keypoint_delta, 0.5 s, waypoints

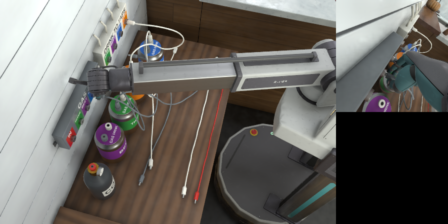R -254 1089 693, -24 96 -12, 18 16 97, 11, tips 12 33 121, 23 60 122, 6 60 123, -8 28 65, -17 31 56. Base. Camera 2155, 0 87 49, 100 0 0

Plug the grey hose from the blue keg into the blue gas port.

R506501497498500497501502505t500498500i500502500m500501500l499500500
